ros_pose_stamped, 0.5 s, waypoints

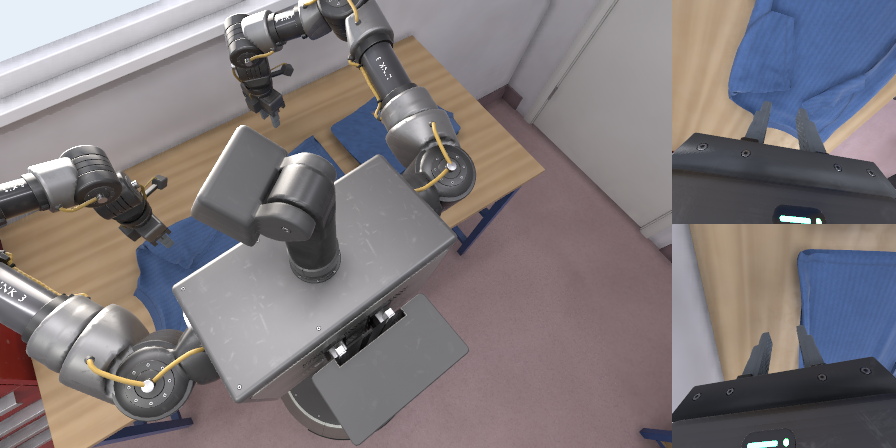R 588 -185 163, 2 -5 -100, -98 -22 -1, 36. L 427 218 181, -1 0 -100, -97 -23 1, 35. Base. Camera -106 72 1021, 34 -23 -91, -59 -81 -2
right_pose: {position: {x: 0.5880, y: -0.1846, z: 0.1626}, orientation: {x: 0.781, y: -0.624, z: 0.023, w: 0.013}}
right_gripper: {position: 0.0356}
left_pose: {position: {x: 0.4272, y: 0.2176, z: 0.1815}, orientation: {x: 0.783, y: -0.622, z: -0.002, w: 0.002}}
left_gripper: {position: 0.0354}
base: {forward: 0.0000, left: 0.0000, turn_left: 0.000}

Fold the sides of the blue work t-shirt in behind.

right_pose: {position: {x: 0.5872, y: -0.1889, z: 0.1618}, orientation: {x: 0.781, y: -0.624, z: 0.023, w: 0.011}}
left_pose: {position: {x: 0.4275, y: 0.2137, z: 0.1821}, orientation: {x: 0.783, y: -0.623, z: -0.002, w: 0.001}}
base: {forward: 0.0000, left: 0.0000, turn_left: 0.029}
